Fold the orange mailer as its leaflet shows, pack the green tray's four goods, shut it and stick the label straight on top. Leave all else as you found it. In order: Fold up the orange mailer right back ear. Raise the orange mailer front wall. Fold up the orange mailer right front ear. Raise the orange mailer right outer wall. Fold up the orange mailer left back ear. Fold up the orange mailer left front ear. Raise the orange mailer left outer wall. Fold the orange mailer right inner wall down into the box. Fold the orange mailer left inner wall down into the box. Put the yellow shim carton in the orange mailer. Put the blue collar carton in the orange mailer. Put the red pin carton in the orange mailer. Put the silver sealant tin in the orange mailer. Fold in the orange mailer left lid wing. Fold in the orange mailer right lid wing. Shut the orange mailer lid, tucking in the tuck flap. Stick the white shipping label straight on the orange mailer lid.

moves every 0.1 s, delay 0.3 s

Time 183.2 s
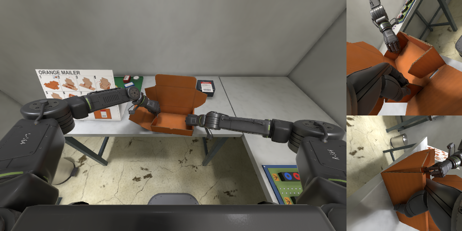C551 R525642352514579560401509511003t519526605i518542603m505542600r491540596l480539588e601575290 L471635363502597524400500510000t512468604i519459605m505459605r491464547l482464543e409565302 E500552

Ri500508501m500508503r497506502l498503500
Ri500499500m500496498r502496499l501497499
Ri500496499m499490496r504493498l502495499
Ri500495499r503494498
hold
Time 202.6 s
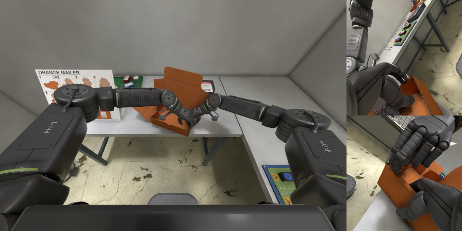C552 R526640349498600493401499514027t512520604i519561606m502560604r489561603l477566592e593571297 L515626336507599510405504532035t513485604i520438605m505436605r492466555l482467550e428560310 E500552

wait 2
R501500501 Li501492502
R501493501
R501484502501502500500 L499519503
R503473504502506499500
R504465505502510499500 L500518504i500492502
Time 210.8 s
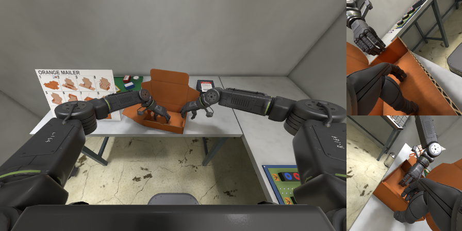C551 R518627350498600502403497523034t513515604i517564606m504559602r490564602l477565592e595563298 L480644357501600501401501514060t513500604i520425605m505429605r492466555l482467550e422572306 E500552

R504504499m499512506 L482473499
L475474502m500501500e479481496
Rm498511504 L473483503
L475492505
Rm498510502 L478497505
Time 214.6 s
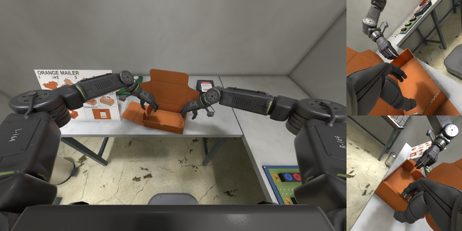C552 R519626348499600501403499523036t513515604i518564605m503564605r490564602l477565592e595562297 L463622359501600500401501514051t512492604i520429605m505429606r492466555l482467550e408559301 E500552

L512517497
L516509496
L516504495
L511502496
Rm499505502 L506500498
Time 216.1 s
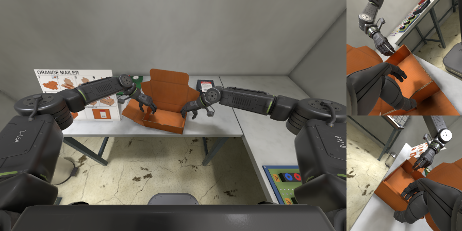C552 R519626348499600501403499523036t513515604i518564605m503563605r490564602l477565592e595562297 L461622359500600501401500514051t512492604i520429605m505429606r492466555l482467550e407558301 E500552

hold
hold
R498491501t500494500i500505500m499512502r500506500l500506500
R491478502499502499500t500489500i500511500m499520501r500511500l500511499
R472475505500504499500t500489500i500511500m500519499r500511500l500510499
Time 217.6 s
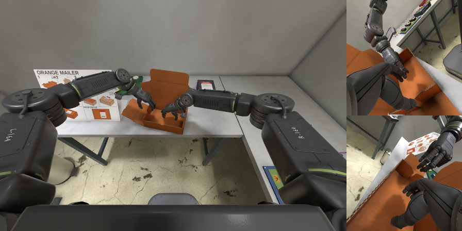C552 R493636353501600499405501531060t513503604i518575605m503576605r490576603l477575592e573566306 L460619358500600500401500514051t512492604i520429605m505429606r492466555l482467550e407557300 E500552

R517508496501496500500 L515498499500496500500
R525507495500494499500 L520499500500494500500
R528507495500494499500t499496500m500496500 L522499500500493500500
R530507495499493500500t498494500 L523499501500493500500
R529507495499493500500t498493500m500494501 L523498500500493500500
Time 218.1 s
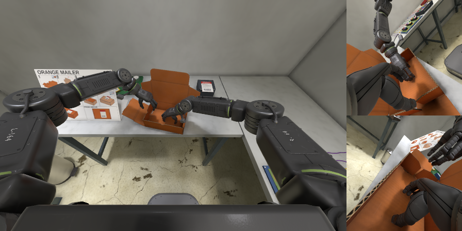C552 R494644353500600501404500529057t514507604i518576605m503579605r490576603l477575592e571572306 L463619359500600500401500512051t512492604i520429605m505429606r492466555l482467550e408557301 E500552

R529507495499493500500t498492500 L523498500500493500500
R529507495500493500500t498492500 L522498500500493500500e508495504
R529507494500493500500t498493500m501495501 L523499500500494500500e510494505
R528507494500493499500m501494500 L522499500500494500500
R521507495499495499500t499499500i500499500m501497501 L516499500
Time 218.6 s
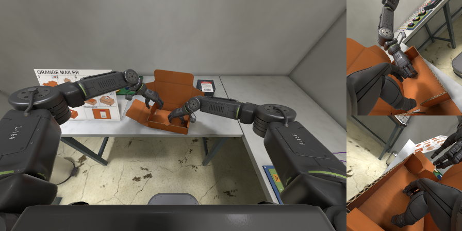C552 R505644352500600501402499518061t513504605i518576605m503578605r490576603l477575592e579574302 L473618359500600500400500500051t512492604i520429605m505429606r492466555l482467550e411556303 E500552

Rt501513500i499493500m500496500
Rt502528497i499485500m500493500 L503499499500499500500
R504507498t504541491i499479498m500489499
Rt503533494i500485499m500490499
Rt502510499i500493500m500497500 L500500500
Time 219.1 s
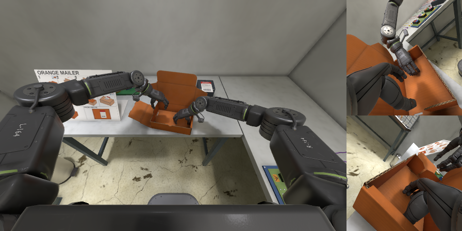C552 R511644351500600501401500512056t511505605i517572605m504576605r490576603l477575592e583574300 L479618359500600500400500495051t512492604i520429605m505429606r492466555l482467550e413555304 E500552

Rt499472504i501505500m500504501r500497500l500499500
Rt498467505i501510500m500508501r500500499l500502499
Rt499475502i501511500m500507501
Rt499479501i501511500m500507501r500502500
Rt499478500i500503500m500506501
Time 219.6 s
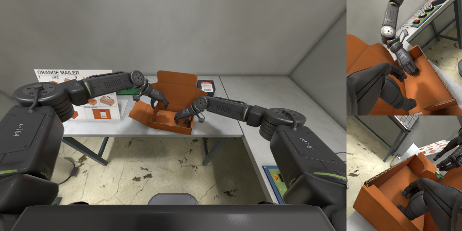C552 R512644351499600500401499512033t514523603i517569605m504569605r490575603l477574592e583575300 L479618359500600500400500495051t512492604i520429605m505429606r492466555l482467550e413554304 E500552

Rt499479499i500498500
Rt499481498m499506500
Ri500497500m499506501
R502501497m499507502
R502495496500501499500t500495499i499497501
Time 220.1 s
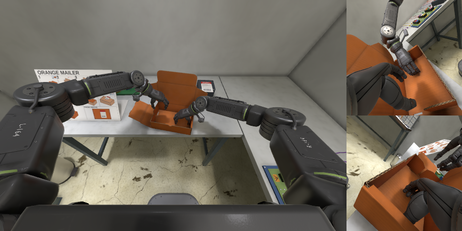C552 R512644351500600500401500512064t512499604i518578605m504574604r490576602l478575592e583574300 L479618359500600500400500495051t512492604i520429605m505429606r492466555l482467550e413555304 E500552

R499491489500504499500t501497500e508487501
R495490481500507499500t501499500i500499500e511484500
R495491475500509499500t501505501i500501500m500499500
R498494475500508500500t500508501m501496499
R506497482500504500500t500507501
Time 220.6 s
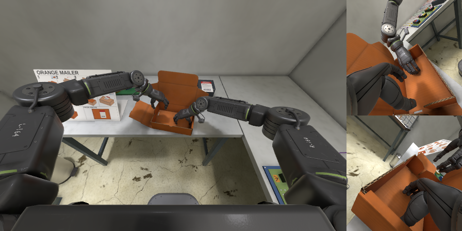C552 R511642348500600500401500516071t513494604i517574606m503580606r490576602l478575592e585571299 L479618359500600500400500495051t512492604i520429605m505429606r492466555l482467550e412554303 E500552

R512499490499499500500t500505500 L501500498
R517500496499495500500m500499500 L502500497
R518500498500493500500
R518500498500492500500 L502499496
R518499498500492500500 L502499496501499500500
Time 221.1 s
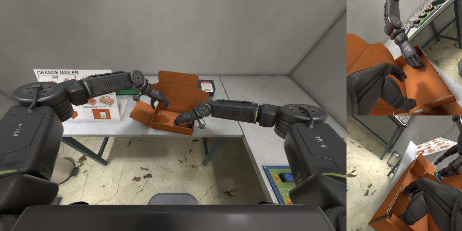C552 R514641341501600500402500520060t513503604i517576606m504576605r490576602l477575591e591568297 L479618359500600500400500495051t512492604i520429605m505429606r492466555l482467550e412554303 E500552

R518499499500492500500 L502499496
R518500499500493500500 L502500497
R514500500500494500500 L501500497
hold
R496499506500500500500
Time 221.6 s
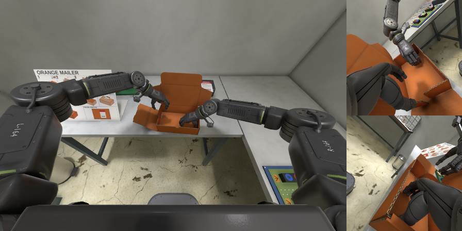C552 R521641341500600500400500509060t513503604i517576606m504576605r490576602l477576591e595570294 L480618358500600501400500494051t512492604i520429605m505429606r492466555l482467550e411554303 E500552

R483499514500502500500
R475502520500504500500e472502518
R474505522500504500500
R480505517
R489503509501502500500
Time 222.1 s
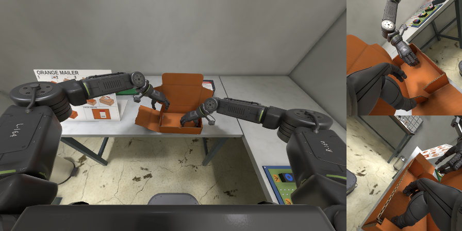C552 R519641345500600500400500508060t513503604i517576606m504576605r490576602l477576591e591571297 L480618358500600501400500494051t512492604i520429605m505429606r492466555l482467550e411554303 E500552

hold
hold
hold
R500499499500500500500
hold
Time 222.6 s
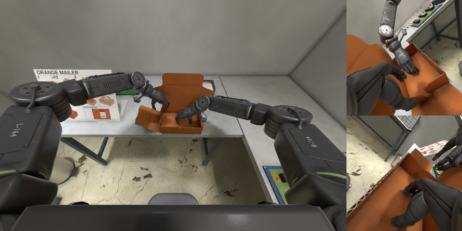C552 R514643350500600500401500511060t513503604i517576606m504576605r490576602l477576591e585572300 L480618357500600501400500494051t512492604i520429605m505429606r492466555l482467550e411554303 E500552

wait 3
R501499498 L500498498
hold
R501499498
L500499498
hold
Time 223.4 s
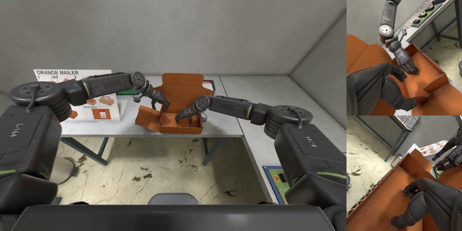C552 R514643350500600500401500511060t513503604i517576606m504576605r490576602l477576591e585572299 L480618357500600500400500494051t512492604i520429605m505429606r492466555l482467550e411554303 E500552

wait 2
R500502498500501500500 L502507501507501501500
R500505498 L504515503513501501500
R500508498500501500500 L505526504514502501500
R500508498500501500500 L504533503510501500500
R500507498 L506534502
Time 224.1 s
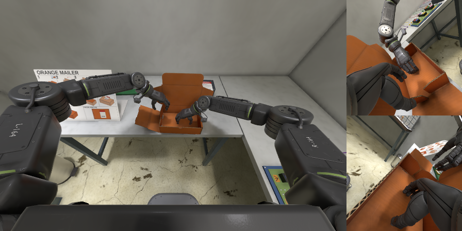C552 R514643349500600500401500512060t513503604i517576606m504576605r490576602l477576591e585572299 L480619358500600504400500494051t512492604i520429605m505429606r492466555l482467550e411554303 E500552

R500507498500501499500 L508531501e513518503
L513521501501500500500e515511505
L514512500
L511505499
L506501499
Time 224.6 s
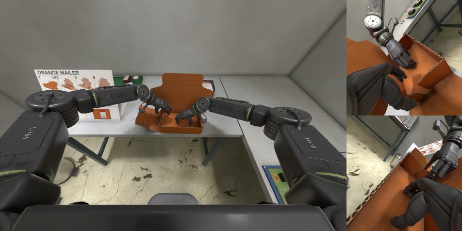C552 R514644350499600501401499513060t512503604i517575605m504575605r490576602l477576591e585573300 L483632360499599515400500495051t512492604i520429605m505429606r492466555l482467550e413561304 E500552

Rt500501501
L500497500
Rm499502501 L494488499
L489476498
Ri500501499 L485461497
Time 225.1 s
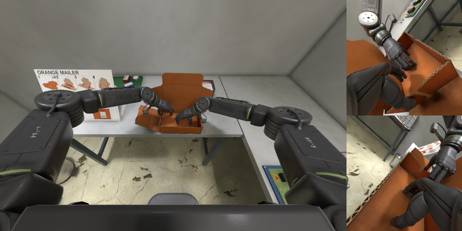C552 R514644350500600501401499513060t512503605i518575606m504575605r490576602l477576591e585572300 L486633360499599516400500495051t512492604i520429605m505429606r492466555l482467550e416561305 E500552

Rt501501500 L482451495499500499500e478472492
L472451494497498496500e470476486
L461456492494497494500e466483482
Ri500500501m499503502 L452461492492497493500e463491476
Rt501502500 L449462492492496492500e465493476
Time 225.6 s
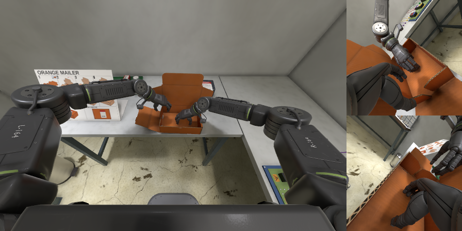C552 R514645350500600501401500513060t512502605i517576605m503575605r490576602l477576591e585573300 L480619359501599515400501495051t512492604i520429605m505429606r492466555l482467550e408554302 E500552

L448462493492496492500
Rm499504502 L450465493492496492500
L464475495494498494500
Ri500499500
hold
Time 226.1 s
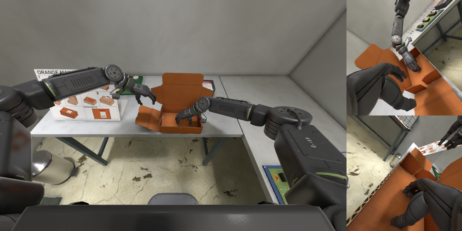C552 R514644350499600501401499513060t512502605i517576606m503575605r490576602l477576591e585572300 L462604355510599506401510489051t512492604i520429605m505429606r492466555l482467550e396549293 E500552

Rt501503500m499505502 L499499500
hold
hold
Rm499505501
hold
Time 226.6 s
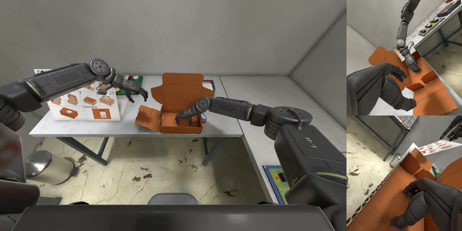C552 R514643350499600501401499513060t512503604i517575606m503575605r490576602l477576591e585573300 L455599354514599502402514488051t512492604i520429605m505429606r492466555l482467550e391549289 E500552

Rm499506501 L500501501
Rt502503500 L500501502
hold
hold
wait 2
Rt501502501 Li500499500
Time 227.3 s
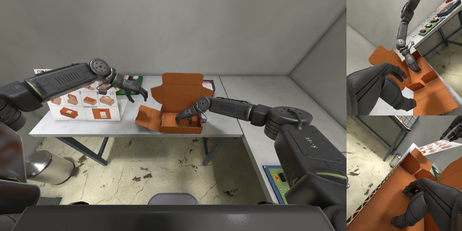C552 R514643350499600501401499513059t513504604i517576605m503575605r490576602l477576591e585573300 L455599355514599502402514488051t512492604i520429605m505429606r492466555l482467550e391549289 E500552

Lt500504501i500495501m500497500r500501504l500501501
Rt501501501 Lt500511500i499490501m499491500r499499521l501502512
Ri500500499m499506501 Lt500515499i498485499m498485500r498478542l499492532
Rt501501500 Lt500514498i498487498m498484499r498454542l496465539
Rm499507502 Lr499446525l493444523
Ri500501501 Lr500467507l493454505
Ri500500501 Lr500485498l499478495
Rt501500500 Lr500493498l500492496
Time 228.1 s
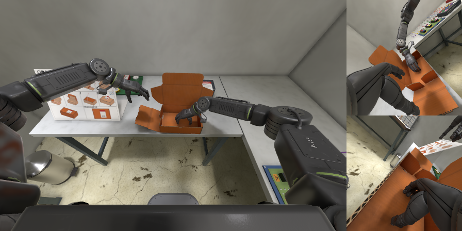C552 R514643350500600501401500513059t513504605i518575605m503575605r490576602l477576591e585572300 L455599355514599502402514488081t512508604i518412605m503413605r490438602l480449589e391549289 E500552

L488502498498498497500t500492501i500505501m500506500r500501499l501502501
L467506494495495492500r500504500l500501500
Rm499508501 L448512491493493487500i500505501m500506501l500502501e479516475
L438518491492492484500t500495501i500504501m500502501r500503500l500502501e480518474
Rt501499500 L441528492493493485500t500500501i500503500m500502500e487520481
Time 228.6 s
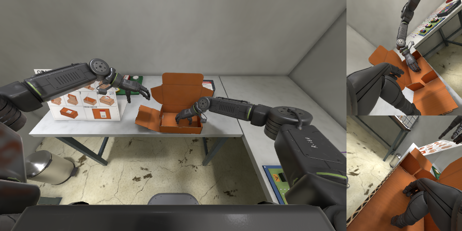C552 R514643350499600501401499513059t513504605i517576606m503575605r490576602l477576591e585572300 L453599354515599501402515486080t512507604i518414605m503413605r490414602l476415587e389550287 E500552

L450540495494495487500t500501500
L461551498496497490500
L471559499496498492500
L486561500497499494500e521542509
Rm499509501 L504560499e523542509
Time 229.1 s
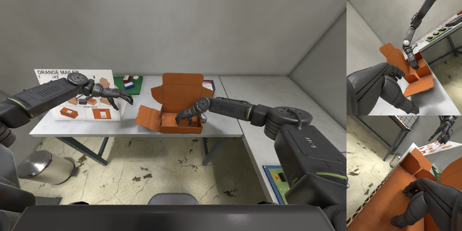C552 R514644350499600501401499513059t513503605i517575606m503575605r490576602l477576591e586573300 L432608351534594495408532476072t512503605i518419606m503418605r490418602l477418589e384558280 E500552

Rt500499500 L521553498499500498500e523540506
L533541497
L536521498
L532497498501500501500e499505496
L526478500502501502500
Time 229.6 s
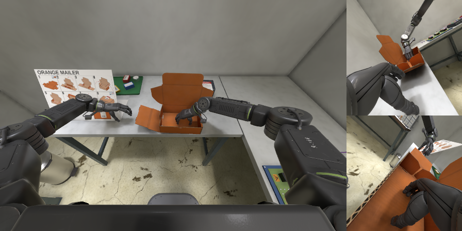C552 R514644350499600501401499513059t513503605i517575606m504575605r490576602l477576591e585573300 L429634351543590491412539473072t512503604i518419605m503418605r490418602l477418589e393577284 E500552

Rm499510501 L524469501503503502500
L525467502504504502500
Rt500498500 L527469502504505502500
L530472502504505503500
L533476502504505503500
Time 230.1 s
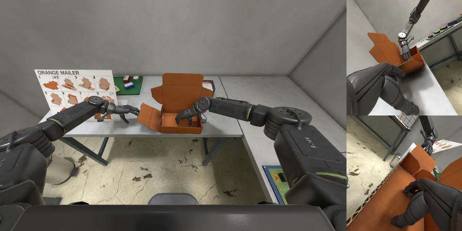C552 R514644350499600501401499513059t513504605i517575606m503575605r490576602l477576591e585573300 L442631351541591493411538475072t512503604i518419605m503418605r490418602l477418589e391576283 E500552

L536479502505505503500
L538483502506506503500e509492513
Rm499511501 L539487502506507504500e512492516
L540492502506508505500
L541497502506507507500
